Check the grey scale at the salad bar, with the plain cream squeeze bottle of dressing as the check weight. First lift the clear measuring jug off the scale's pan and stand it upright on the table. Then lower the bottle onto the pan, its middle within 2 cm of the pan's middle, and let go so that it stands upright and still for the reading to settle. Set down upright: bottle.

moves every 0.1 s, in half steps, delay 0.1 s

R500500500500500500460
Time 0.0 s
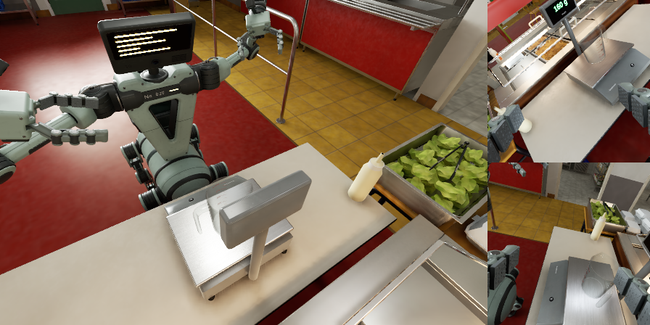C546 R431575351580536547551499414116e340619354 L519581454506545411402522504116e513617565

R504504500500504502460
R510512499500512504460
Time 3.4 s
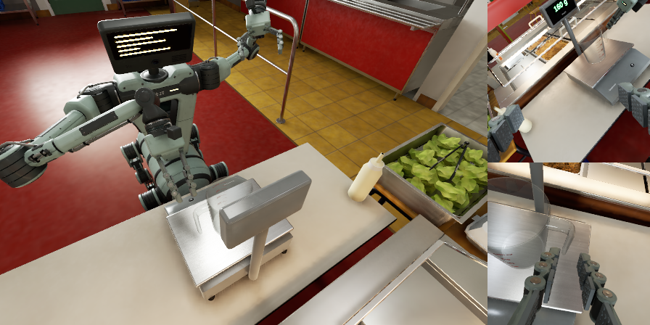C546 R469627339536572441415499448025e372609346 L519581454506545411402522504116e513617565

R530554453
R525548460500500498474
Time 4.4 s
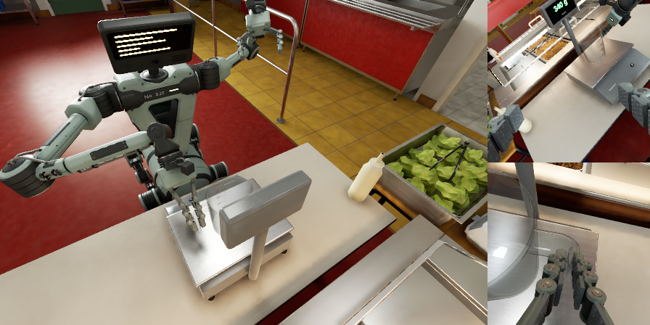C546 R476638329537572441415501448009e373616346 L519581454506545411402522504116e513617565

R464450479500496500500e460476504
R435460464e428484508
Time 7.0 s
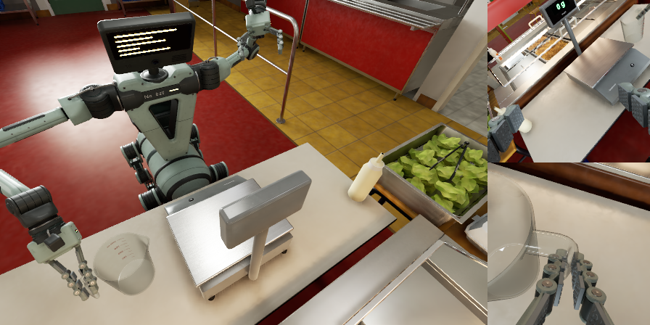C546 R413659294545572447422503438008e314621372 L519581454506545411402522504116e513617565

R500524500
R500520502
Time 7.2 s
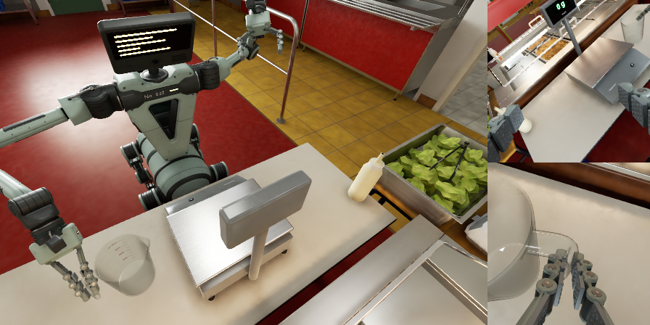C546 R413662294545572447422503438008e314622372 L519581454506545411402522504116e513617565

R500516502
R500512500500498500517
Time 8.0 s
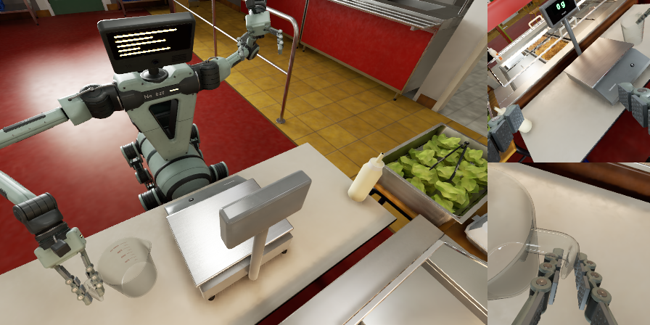C546 R413665294545572447422503437023e314622373 L519581454506545411402522504116e513617565

hold
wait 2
R491486511 L519512488500496502486
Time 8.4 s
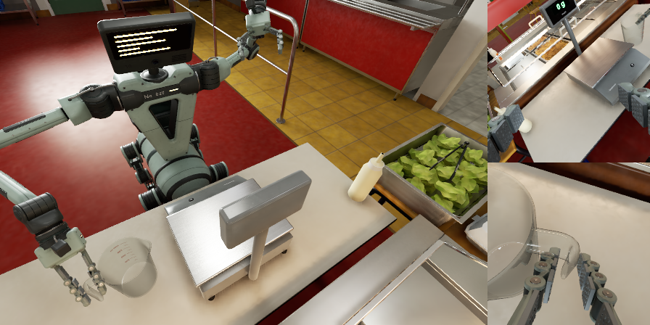C546 R413665294545572447422503437026e314622373 L519581454506545411402522504116e513617565

R480468524 L540526476502490504500
R467450535 L559540467505484506500
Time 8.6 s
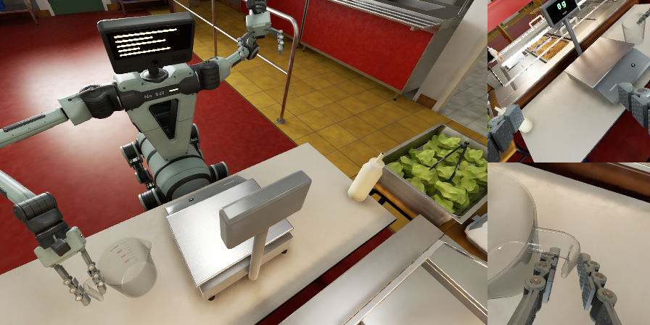C546 R412664295545572447422503437026e313622373 L520582453507545411402521503116e513617565

R460438546 L573548457505480508500
R456432550 L580552453505476508500
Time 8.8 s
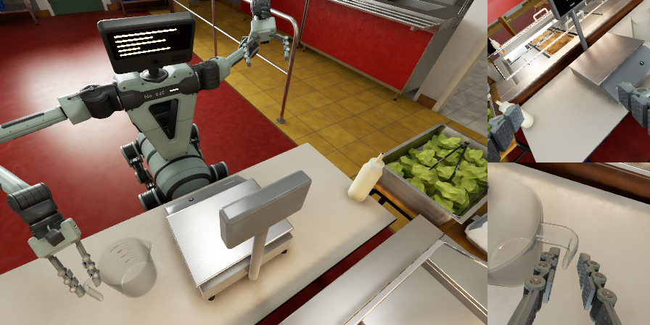C546 R409659299545572447422503437026e309620377 L526586449511547412402519498113e513615565

R456430550 L584552452505476508500
R460436546 L582552453505476508500
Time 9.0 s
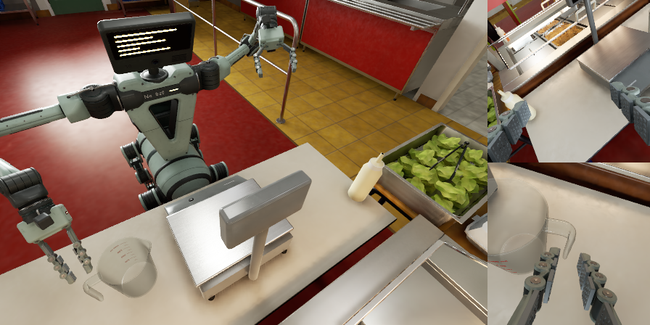C546 R403650306545572447422503437026e303616386 L538593443518549415402515488102e515610563

R465444541 L582554453505476508500e536474473
R475458530 L582554453505476506500
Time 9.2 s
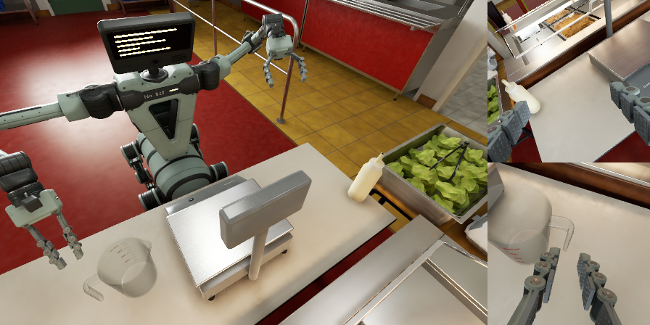C546 R399643311545571447422503437026e300615391 L547599437523552418403512480102e519607560

R484472520 L582552453503476506500
R491488507 L584552452503476508500
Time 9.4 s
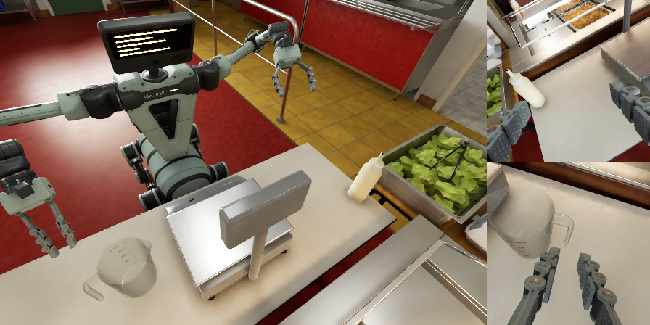C546 R396639314545572447422503437026e299614393 L556605432529554421404510472102e524605556

L582552453505478508500
R500500500 L582552453505478508500
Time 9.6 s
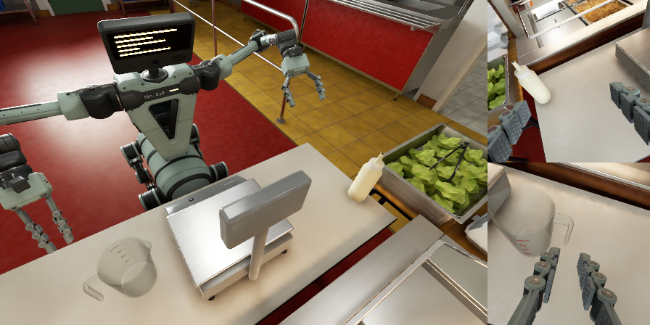C546 R395638315545572447422503437026e299614393 L562609428532556423406508466102e527605553

L582552453505476508500
L582554453505476506500
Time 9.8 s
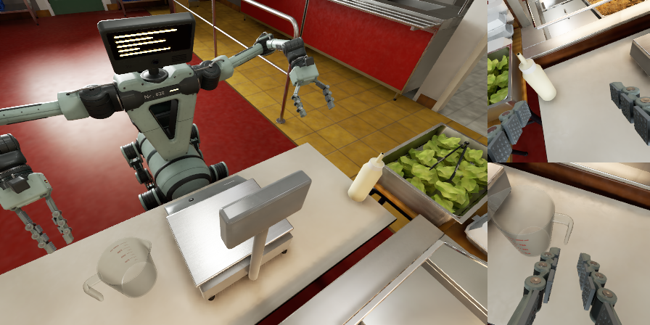C546 R395638315545572447422503437026e299614393 L574616421537559428410505458102e537608543

L582554451505476506500
L582554451505476508500
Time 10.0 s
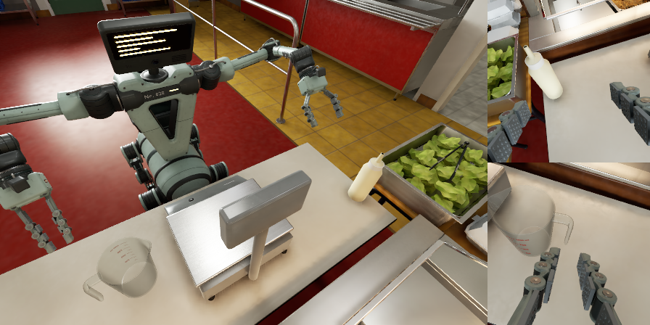C546 R395638315545572447422503437026e299614393 L580621417540561432412504452102e541611539

L582552453505476508500
L578550455505478506500e535550417
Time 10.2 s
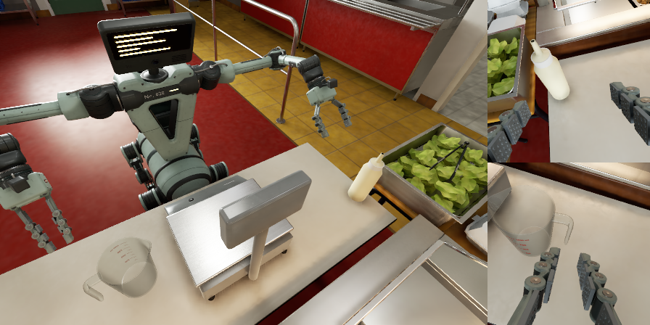C546 R395638315545572447422503437026e299614393 L589627412544564436417502445102e547617529

L571544460503480506500e526536425
L553532469502484504500
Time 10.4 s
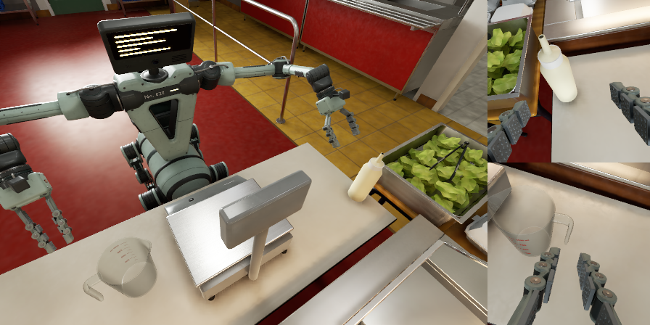C546 R395637315545572447422503437026e299614393 L600634406547567442422501437102e552625516

L534522481502488502500
L515510491
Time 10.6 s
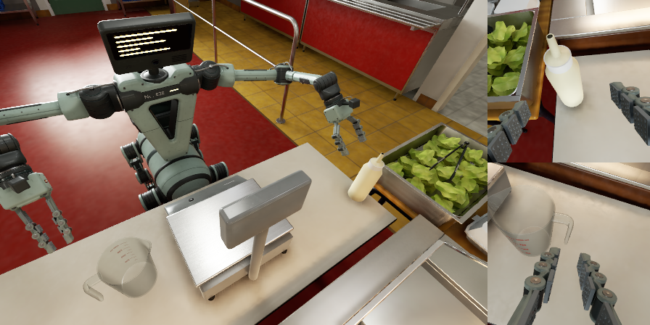C546 R395638315545572447422503437026e299614393 L605637403549568446426500433102e553627511

hold
hold
